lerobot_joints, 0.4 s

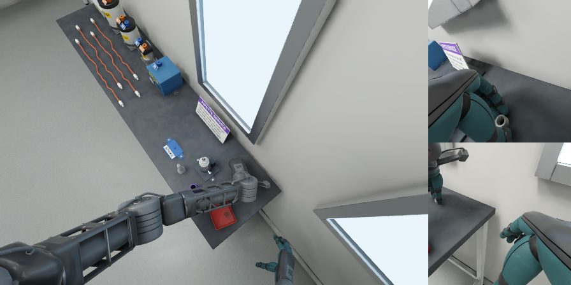R joints -56 21 -14 112 -50 -18 102, 177 -201 68, 17 38 -91, 91 -42 0, 96, tips 15 -12 123, 21 106 124, 4 106 125, -13 107 122. L joints 23 -5 -67 51 -21 -67 101, 459 -28 15, 2 0 -100, -89 -45 -2, 21, tips 15 -27 124, 24 -61 125, 6 -64 125, -10 -40 66. Torso joints 555. Base. Camera 214 15 933, 35 10 -93, 27 -96 0
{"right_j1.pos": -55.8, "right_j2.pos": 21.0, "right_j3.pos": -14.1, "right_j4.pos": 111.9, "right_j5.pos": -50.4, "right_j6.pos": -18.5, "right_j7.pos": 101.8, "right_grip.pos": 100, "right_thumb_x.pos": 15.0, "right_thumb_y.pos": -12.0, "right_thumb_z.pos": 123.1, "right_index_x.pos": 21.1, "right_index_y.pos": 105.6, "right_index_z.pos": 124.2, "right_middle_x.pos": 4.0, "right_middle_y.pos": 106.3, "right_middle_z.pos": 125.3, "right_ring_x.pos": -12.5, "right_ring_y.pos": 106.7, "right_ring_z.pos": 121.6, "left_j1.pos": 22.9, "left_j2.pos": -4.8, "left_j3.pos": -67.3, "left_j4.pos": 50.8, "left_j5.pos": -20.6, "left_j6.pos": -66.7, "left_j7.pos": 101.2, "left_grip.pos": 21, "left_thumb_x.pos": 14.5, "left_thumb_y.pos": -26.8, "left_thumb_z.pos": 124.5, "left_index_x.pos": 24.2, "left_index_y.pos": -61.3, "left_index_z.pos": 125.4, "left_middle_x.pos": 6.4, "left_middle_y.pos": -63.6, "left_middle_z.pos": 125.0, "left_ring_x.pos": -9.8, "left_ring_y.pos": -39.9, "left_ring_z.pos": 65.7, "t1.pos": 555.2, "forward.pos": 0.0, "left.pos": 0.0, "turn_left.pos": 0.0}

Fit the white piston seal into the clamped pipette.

{"right_j1.pos": -55.8, "right_j2.pos": 20.9, "right_j3.pos": -14.1, "right_j4.pos": 112.0, "right_j5.pos": -50.4, "right_j6.pos": -18.5, "right_j7.pos": 101.7, "right_grip.pos": 100, "right_thumb_x.pos": 14.9, "right_thumb_y.pos": -12.0, "right_thumb_z.pos": 123.1, "right_index_x.pos": 21.1, "right_index_y.pos": 105.6, "right_index_z.pos": 124.3, "right_middle_x.pos": 3.9, "right_middle_y.pos": 106.3, "right_middle_z.pos": 125.3, "right_ring_x.pos": -12.6, "right_ring_y.pos": 106.7, "right_ring_z.pos": 121.6, "left_j1.pos": 22.9, "left_j2.pos": -4.9, "left_j3.pos": -67.5, "left_j4.pos": 50.3, "left_j5.pos": -20.9, "left_j6.pos": -66.6, "left_j7.pos": 101.5, "left_grip.pos": 0, "left_thumb_x.pos": 14.8, "left_thumb_y.pos": -34.6, "left_thumb_z.pos": 124.7, "left_index_x.pos": 23.5, "left_index_y.pos": -53.2, "left_index_z.pos": 125.5, "left_middle_x.pos": 6.4, "left_middle_y.pos": -56.0, "left_middle_z.pos": 125.1, "left_ring_x.pos": -9.8, "left_ring_y.pos": -39.9, "left_ring_z.pos": 65.8, "t1.pos": 554.9, "forward.pos": 0.1, "left.pos": 0.1, "turn_left.pos": 0.0}
